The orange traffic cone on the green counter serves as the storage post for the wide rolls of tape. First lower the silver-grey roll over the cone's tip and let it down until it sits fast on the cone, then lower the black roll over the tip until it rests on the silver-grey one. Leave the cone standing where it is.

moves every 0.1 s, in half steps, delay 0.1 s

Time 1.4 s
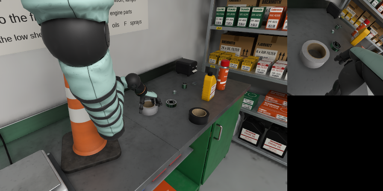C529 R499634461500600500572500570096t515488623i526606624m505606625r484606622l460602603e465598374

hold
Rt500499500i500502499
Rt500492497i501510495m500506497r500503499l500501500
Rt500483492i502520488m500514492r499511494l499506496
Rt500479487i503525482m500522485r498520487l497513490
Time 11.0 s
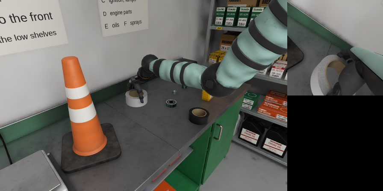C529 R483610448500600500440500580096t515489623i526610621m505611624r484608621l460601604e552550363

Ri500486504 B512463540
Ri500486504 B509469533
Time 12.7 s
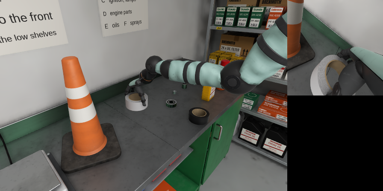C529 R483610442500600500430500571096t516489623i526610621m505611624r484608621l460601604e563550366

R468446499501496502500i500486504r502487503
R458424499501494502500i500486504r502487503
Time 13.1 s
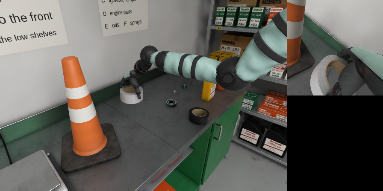C529 R475594441499600501427498569096t516489623i526610621m505611624r484608621l460601604e558546368

R451408494503494501500i500486504r502487503
R450406493501494502500i500486504r502487503
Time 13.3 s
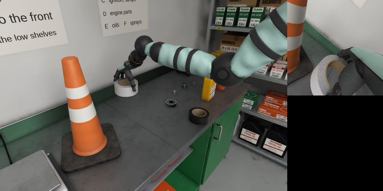C529 R469584441498600502426497567096t516489623i526610621m505611624r484608621l460601604e554543370

R452408493501494502500i500486504r502487503
R452406493502494503500i500486504m499480503r502487503
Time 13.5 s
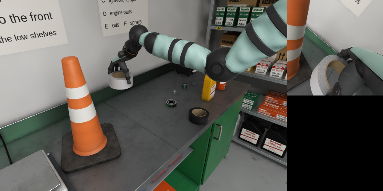C529 R464574440498600503424497565096t516489623i526610621m505611624r484608621l460601604e550540371

R455408494502494503500i500486504m499480503r502487503
R455406497502494503500i500486504r502487503
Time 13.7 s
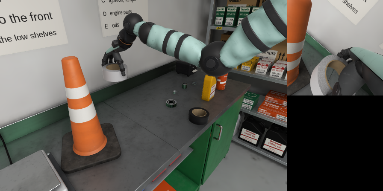C529 R459564439496600503423495563096t516489623i526610621m505611625r484608621l460601604e546536373

R455404497502494503500i500486504m499480502r502487503
R453406495503494505500i500486504m499480502r502487503
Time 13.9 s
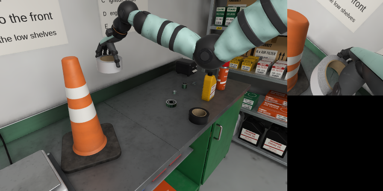C529 R454553439495600504421493561096t516489623i526610621m505611625r484608621l460601604e541531375

R453408491504494507500i500486504m499480502r502487503
R450412483504494507500i500486504m499480502r502487503
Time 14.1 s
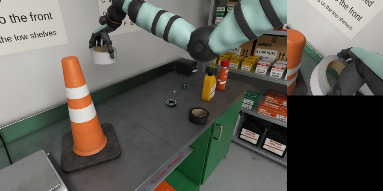C529 R448543438492600506420490559096t516489623i526610621m505611625r484608621l460601604e537526376

R446418473503492505500i500486504m499480502r502487503
R439430459502490503500i500486504m499480502r502487503
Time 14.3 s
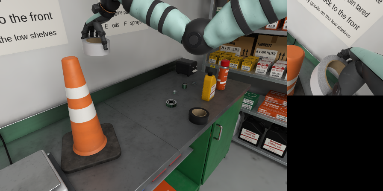C529 R442534435490599507419488557096t516489623i526610621m505611625r484608621l460601604e533520376

R438450443501488502500i500486504m499480502r502487503
R440474427499486498500i500486504m499480502r502487503
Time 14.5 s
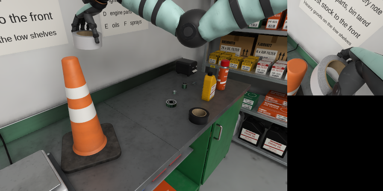C529 R435528429489599507416487553096t516489623i526610621m505611625r484608621l460601604e528516374

R447496425498486497500i500486504m499480502r502487503
R462512432497488495500i500486504m499480502r502487503
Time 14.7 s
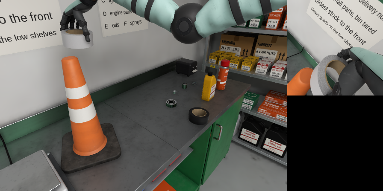C529 R429527420491599505413489548096t516489623i526610621m505611625r484608621l460601604e525513371

R478518450497492492500i500486504m499480502r502487503
R487516466497494492500i500486504m499480502r502487503
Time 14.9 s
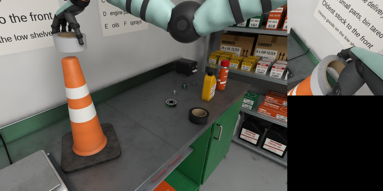C529 R426530414493600504411492546096t516489623i526610621m505611625r484608621l460601604e523512368

R493512478i500486504m499480502r502487503
Ri500486504m499480502r502487503
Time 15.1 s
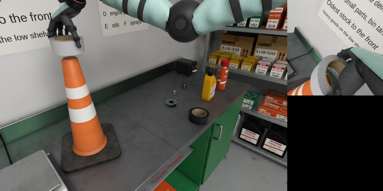C529 R425531412495600503411494544096t516489623i526610621m505611625r484608621l460601604e522512367

Ri500486504m499480502r502487503
Ri500486504m499480502r502487503
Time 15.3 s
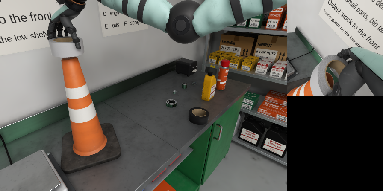C529 R425531412495600503411494544096t516489623i526610621m505611625r484608621l460601604e522512367

Ri500486504m499480502r502487503
R498504501498500497500i500486504m499480502r502487503
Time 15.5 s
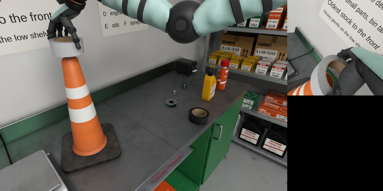C529 R425531412495600503411494544096t516489623i526610621m505611625r484608621l460601604e522512367

R495516503496500493500i500486504m499480502r502487503
R493532504496500493500i500486504m499480502r502488503
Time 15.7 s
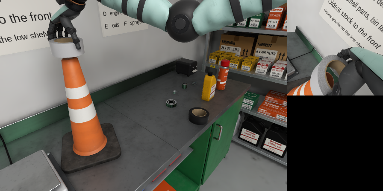C529 R425533412498600501410497544096t516489623i526610621m505611625r484608621l460601604e522511368

R495552503498500494500i500486504m499480502r502488503
R498568501i500485504m499480502r502487503
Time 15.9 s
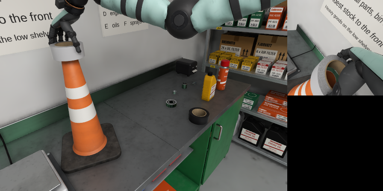C529 R425539412500600500410500545096t516489623i526610621m505611625r484608621l460601604e522510368

R500572500i500485504m499480502r502487503
R501564502i500485504m499480502r502487503
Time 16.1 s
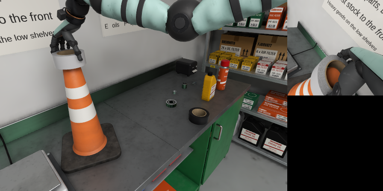C529 R425547412501600500410501544096t516489623i526610621m505611625r484608621l460601604e523513367

R500550500i500486504m499480502r502487503
R500536500i500486504m499480502r502487503
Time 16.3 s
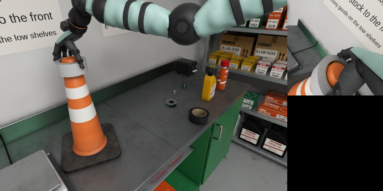C529 R425553412501600500410500544096t516489623i526610621m505611625r484608621l460601604e524514367

R498526501i500485504m499480502r502487503
R500520500i500485504m499480502r502488503
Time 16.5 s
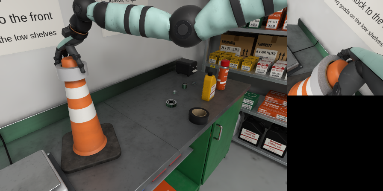C529 R425557412501600500410500544096t516489623i526610621m505611625r484607622l460601604e524515367

R501514502i500485504m499480502r502488503
R501512502i500486504m499481502r502488503
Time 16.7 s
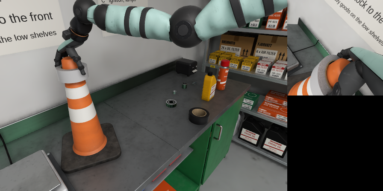C529 R424557412500600500410500544096t516489623i526609621m505611625r484607622l460601604e524515367

Ri500486504m499481502r502488503
Ri500485504m499481502r502488503
R503512501i500485504m499481502r502488503
Ri500485504m499481502r502488503
Rt498512502i500491503m499488502r501493502
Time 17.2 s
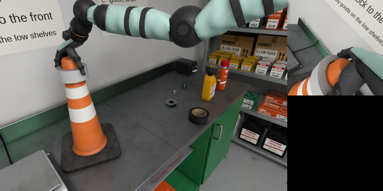C529 R424557412500600500410500544096t516489623i526609621m505611625r484607622l460601604e524515367

R501508502t500502501i500498501m500498501r500499500
R501506502t500499500i500501500m500501500r500501500
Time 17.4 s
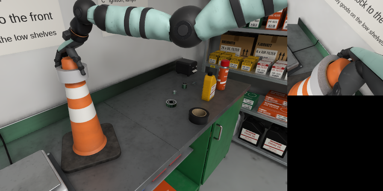C529 R424557412500600500410500544096t516487622i526610621m505611625r484608622l460601604e524515367

R503504501m500501499l500501499
R502500499i500500499m500501499r500501499l500502499
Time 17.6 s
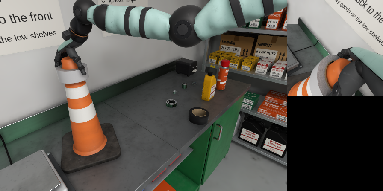C529 R424557412500600500410500544096t516484622i527612620m505612624r484609622l460601603e524515367

R502498499t500502501i500500499m500501499r500501499l499502498
R502488499t500499500i500503497m500504497r500504497l499504497
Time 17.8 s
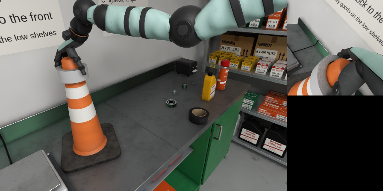C529 R425557412501600500410500544096t516485622i527612619m505613624r484609621l460603602e524515367

R500470500t499494498i501511493m500506495r499507495l499507495
R504450507499502503500t499488493i502515490m500508493r499509494l498510493
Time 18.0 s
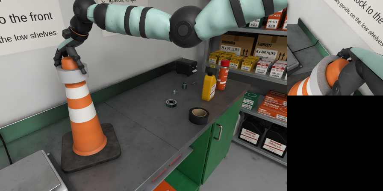C529 R425554412500600500410500545096t516483621i527616617m505616621r483613618l459606600e524515367

R518432519501504504500t499487493i502515489m500508493r499510493l498510492
R539436537502506503500t499490493i501510492m500508493r499510493l498511490
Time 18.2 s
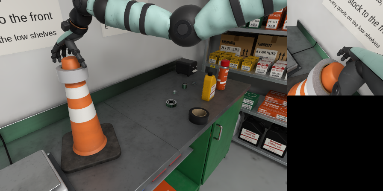C529 R426547414499600501411498546096t515474617i528627609m505621616r483619614l458613595e525515368

R559466552503510505500t500495495
R576500560503514505500i500502498m500502498r500503497l499503497
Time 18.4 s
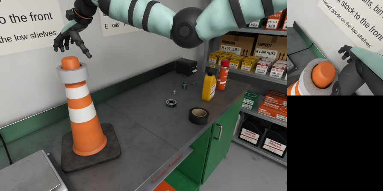C529 R433542420496600502413496549096t515469613i529631605m505626612r482625610l456620589e528519370

R580528555502514503500t500500498l500499501
R578542549502514503500t500500499m500499501
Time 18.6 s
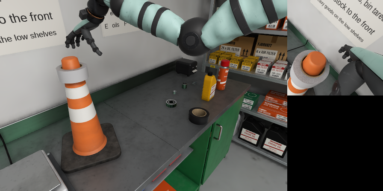C529 R442545426495600504416494554096t515469611i529632605m505626612r482625609l456620589e534525371

R578554542501512502500i500499501
R577560535500512500500i500498502
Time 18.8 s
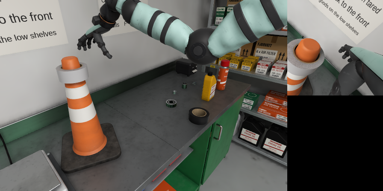C529 R450550431494600504419493558096t515468611i529632605m505626613r482625609l456619590e540532371

R577564533500512500500i500497503
R575566527500510500500
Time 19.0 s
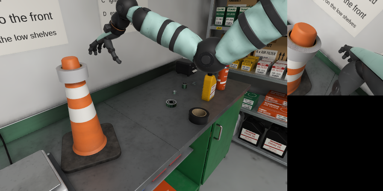C529 R459557434494600505422492562096t515468611i529630607m505625613r482625609l456619590e547538371

R576568524499510498500i500497503
R575568522499512498500
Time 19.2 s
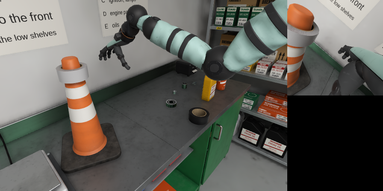C529 R467565437494600505424493565096t515468611i529628608m505625613r482625609l456619590e553543369

R575570522498512497500i500497503
R575568522498512497500i500497502
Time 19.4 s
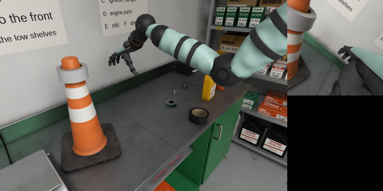C529 R476573439496600504427494568096t515468611i528627610m505625613r482625609l456619590e559547368

R575566522498512497500i500497502
R577566521498512497500
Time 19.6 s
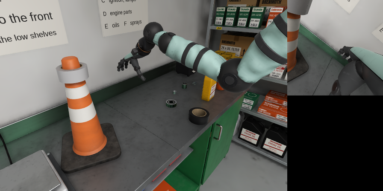C529 R485580442497600503430496572096t515468611i528625611m505625613r482625609l456619590e564550366

R578564523499514498500
R579564522499514498500
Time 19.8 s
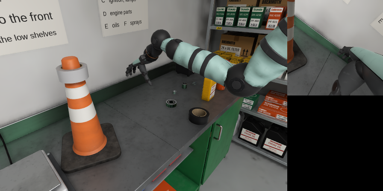C529 R493587444498600503434496575096t515468611i528624612m505625613r482625609l456619590e569553364

R579562522498514497500
R580560523498514497500
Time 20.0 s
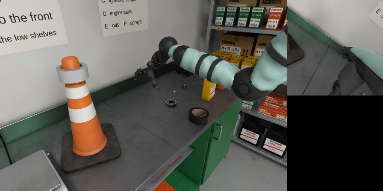C529 R502595447499600502438498579096t515468611i528624612m505625613r482625609l456619590e573555362

R582558525499516498500
R584556525499516498500
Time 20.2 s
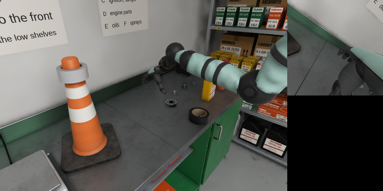C529 R512601449499600501443499582096t515468611i528624612m505625613r482625609l456619590e577557361

R584556525499516498500
R584556525500518500500
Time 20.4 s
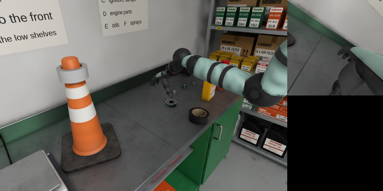C529 R521607452500600500448500586096t515468611i528624612m505625613r482625609l456619590e581558360

R583556524500518500500
R583556524500518500500
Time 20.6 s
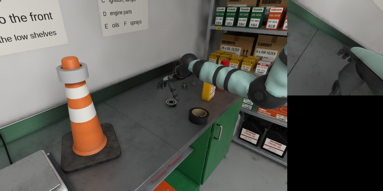C529 R531614455500600500455500589096t515468611i528624612m505625613r482625609l456619590e584559359

R584556521500518500500
R583558519500516500500
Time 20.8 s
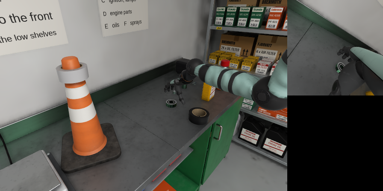C529 R540620457500600500461500592096t515468611i528624612m505625613r482625609l456619590e587559358

R582560518500516500500
R582560515502518499500
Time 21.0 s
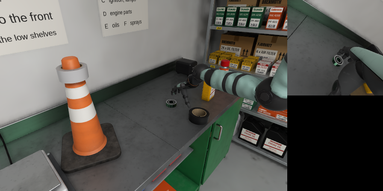C529 R549627459499600500467500594096t515468611i528624612m505625613r482625609l456619590e589560358

R583560512502518499500
R580558512499516498500
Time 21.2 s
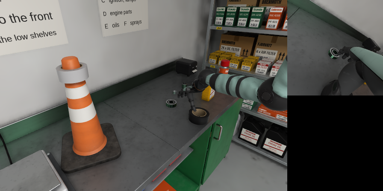C529 R559634461500600500473500596096t515468611i528624612m505625613r482625609l456619590e591560359

R570548511500514500500
R555536511502512499500
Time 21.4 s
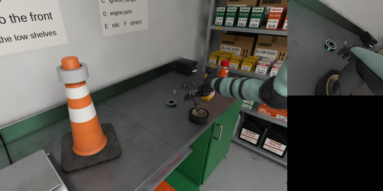C529 R567639462499600500479500598096t515468611i528624612m505625613r482625609l456619590e592559360

R540526507502510499500
R524512508502506499500
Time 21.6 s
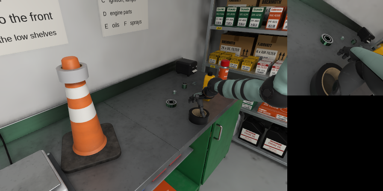C529 R571642463500600500483500598096t515468611i528624612m505625613r482625609l456619590e593559362

R511506502
hold
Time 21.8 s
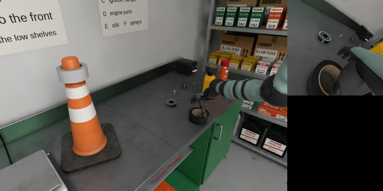C529 R573643463500600501484499599096t515468611i528624612m505625613r482625609l456619590e593559362

hold
R500500500
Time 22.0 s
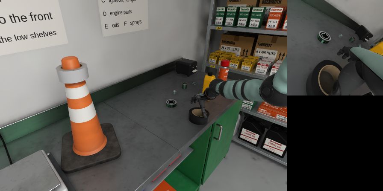C529 R573643463500600501484500599096t515468611i528624612m505625613r482625609l456619590e593559362

R500508500t500502503i500498502m500497503r500497502l501498502
R498528501t500504505i500496503m500495504r501495504l501496504
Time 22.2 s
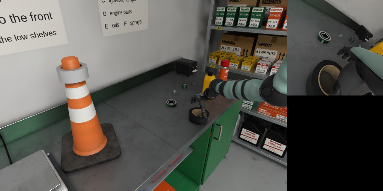C529 R573644463500600500484500599096t515469612i528624612m505625614r482625609l457618590e593559362

R498540501t500505505i500496504m500494504l501496504
R498536501t500504503i499496503m500494504r500496504l501496504
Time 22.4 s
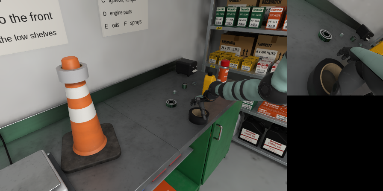C529 R573649463500600500484500599096t515472615i528621615m505621617r482621612l457615593e593557366

R500526500t500503502i499495504m500494504r500495503l501496504
R500512500t500502501i499494504m500495504r501495504l501495504
